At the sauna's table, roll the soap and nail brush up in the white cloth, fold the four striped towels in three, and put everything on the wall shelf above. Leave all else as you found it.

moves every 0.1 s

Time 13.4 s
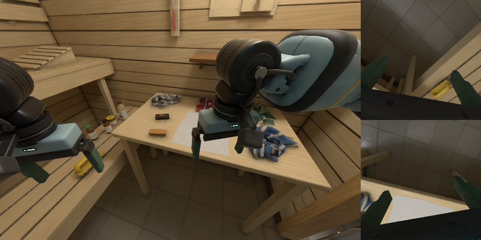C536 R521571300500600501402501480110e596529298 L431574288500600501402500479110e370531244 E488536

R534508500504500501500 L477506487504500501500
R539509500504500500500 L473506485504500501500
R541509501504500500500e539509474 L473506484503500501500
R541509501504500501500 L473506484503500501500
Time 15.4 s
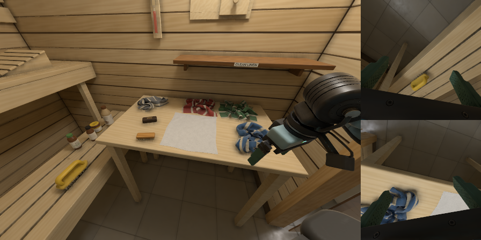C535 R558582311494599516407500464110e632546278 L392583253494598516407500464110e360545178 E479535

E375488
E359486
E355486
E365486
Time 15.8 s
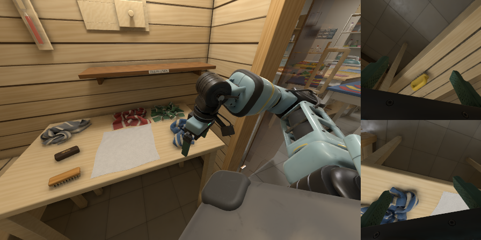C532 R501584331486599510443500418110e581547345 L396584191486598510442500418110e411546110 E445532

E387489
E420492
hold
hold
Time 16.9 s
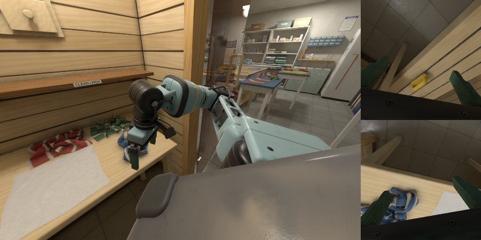C530 R465585326483598505474500403110e535548367 L414585159483598505474500403110e456547088 E425530

B520507477
B532511463
B542515452
B551517443
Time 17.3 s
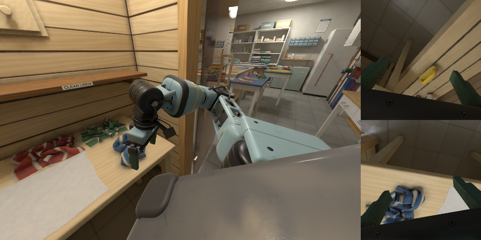C530 R465585326483598505474500403110e535548367 L414585159483598505474500403110e456547088 E425530

B557519436
B560519431
B561519430
B560519432
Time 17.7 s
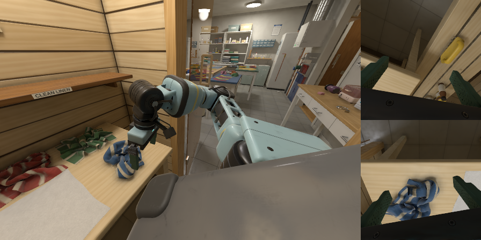C530 R465585326483598505474500403110e535548367 L414585159483598505474500403110e457547089 E425530

B555518437
B548516445
B540513454
B530510466
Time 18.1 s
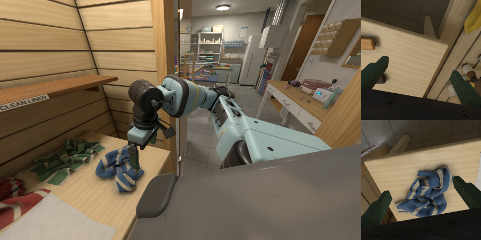C530 R465585326484599505474500403110e536548367 L415585159484599505474500403110e457547089 E425530

B518506479
hold
hold
hold
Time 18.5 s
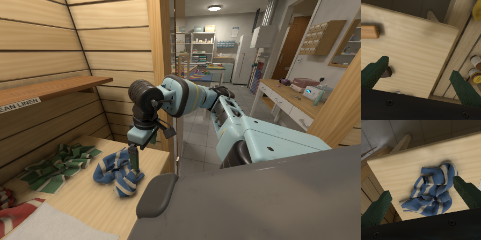C530 R465585326484599505474500403110e536548367 L414585159484599505474500403110e457547088 E425530

hold
hold
hold
hold
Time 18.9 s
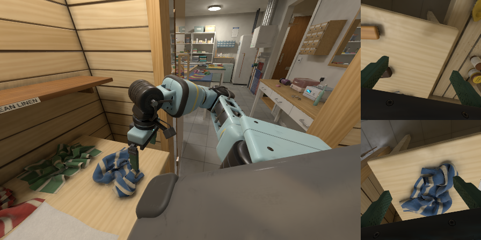C530 R465585326484599505474500403110e535548367 L414585159483598505474500403110e457547088 E425530

E502500
E517503
E543507
E576512
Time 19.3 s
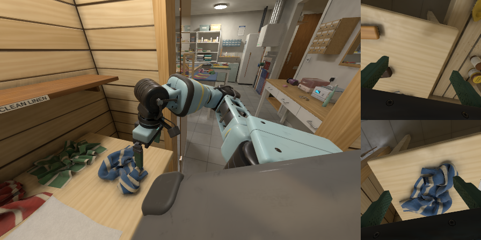C531 R471584328484599506468500405110e544548364 L410584164484598506468500405110e448547091 E429531

E608517
E633521
E649524
E654525
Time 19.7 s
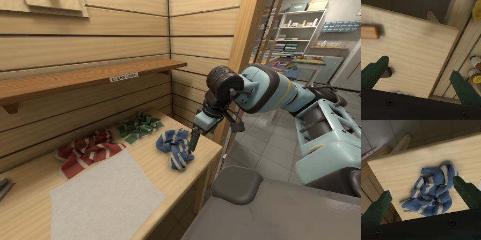C535 R524583327489599513426500433110e605546323 L390583215489598513425500433110e387545133 E458535

E648524
E631521
E606517
E572511
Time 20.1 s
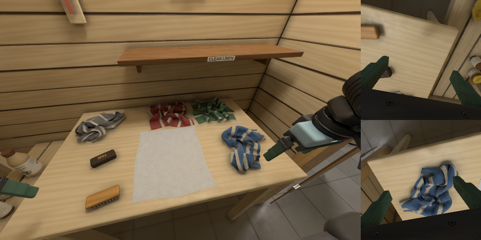C541 R575580295498599517401500486110e640544246 L401581276498598517401500486110e353543210 E492541

hold
hold
hold
hold
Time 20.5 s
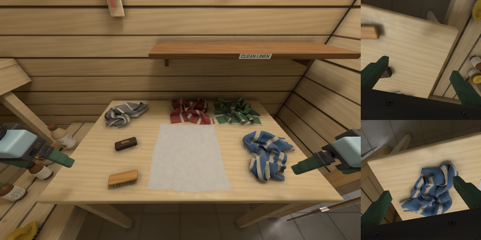C542 R583580284500599517400500500110e641544227 L408580289500598517400500500110e351543230 E500542

hold
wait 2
L502501503500496500500
L504502506499492499496
L507504509499487499500
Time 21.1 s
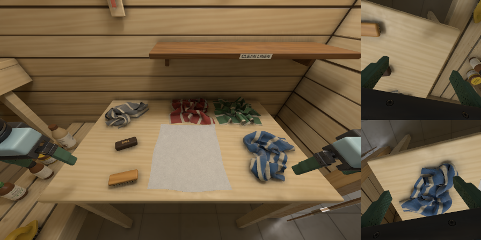C542 R583580284500599517400500500110e641544227 L409580290500599517400501494106e352542232 E500542

L509504512499483498497
L510505513499482498500
L510505513499482498497
L510505513499481498500
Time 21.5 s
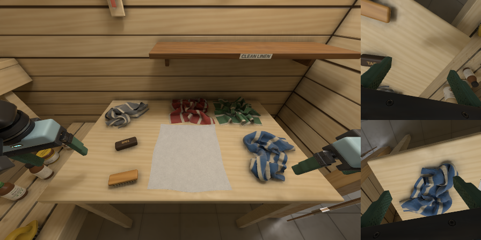C542 R583580284500599517400500500110e641544227 L413583295498599515405503468100e354542240 E500542

L510504513499481498500
L510505513499482499500
L510505513499482499495
L510505513499482498500e510496517
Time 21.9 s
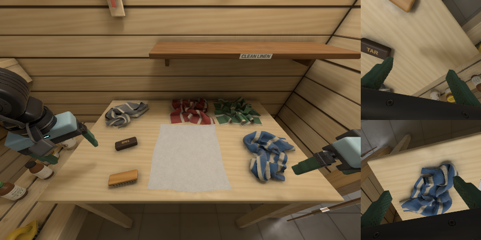C542 R583580284500599517400500500110e641544227 L418585301496599513418504443095e358541249 E500542

L510504513499481498497e509494516
L510504513499481498500
L510505513499482498497
L510505513499482498500
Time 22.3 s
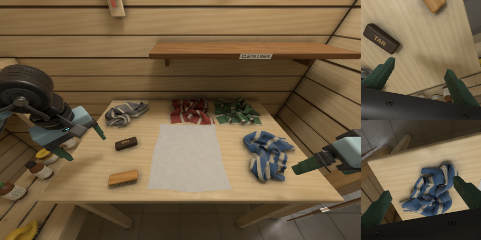C542 R583580284500599517400500500110e641544227 L422587307496599509437505423089e362540256 E500542

L510504513499482498500
L510504512499482498500
L510505512499482499495
L511505513499482499500
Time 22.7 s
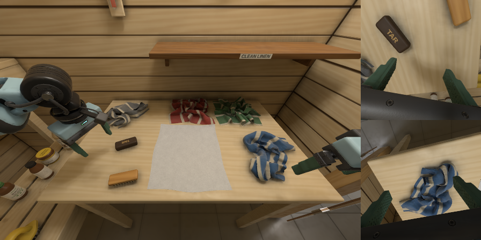C542 R583580284500599517400500500110e641544227 L426589312496600507461504408084e367540263 E500542

L511505513499481498497
L510505513499481498500
L510504513499482498500
L510505513499482498500
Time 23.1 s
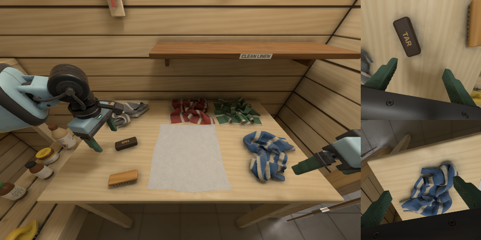C542 R583580284500599517400500500110e641544227 L431591318497600504488503401081e372541269 E500542

L510505513499482498495e512498512
L510505513499482499500
L511504513500482499497
L511505513499482498500
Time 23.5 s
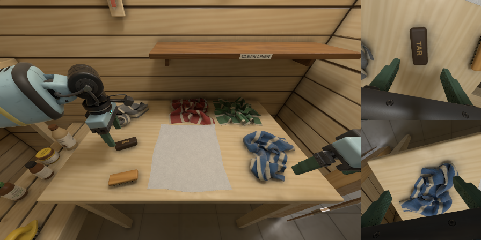C542 R583580284500599517400500500110e641544227 L435593323498600502515502401073e377541274 E500542

L510504513499482498500
L508503510499485498500
L506502507500490499500
L503502504500495500500
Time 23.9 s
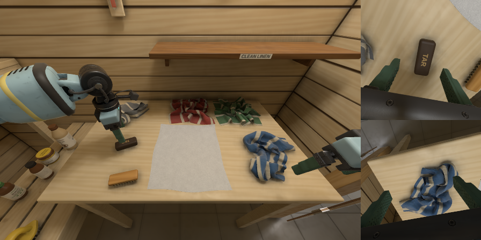C542 R583580284500599517400500500110e641544227 L439594328500600500537500407073e381542277 E500542

L501501501500498500500
hold
hold
hold
hold
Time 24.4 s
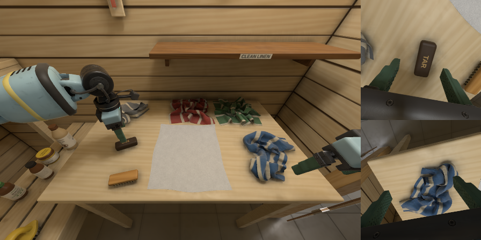C542 R583580284500599517400500500110e641544227 L439595328500600500538500408073e381542277 E500542

L501509499500500500495
L501517499500500500491
L501522498
L501521498501501500497
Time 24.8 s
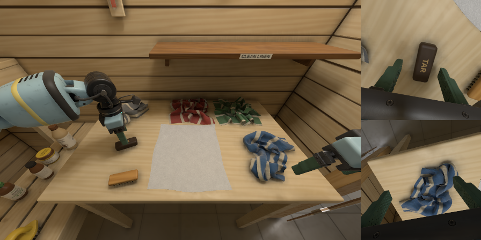C542 R583580284500599517400500500110e641544227 L439601328500600500538500408064e381545277 E500542

L502521498
L501519499500500500500
L501513499
hold
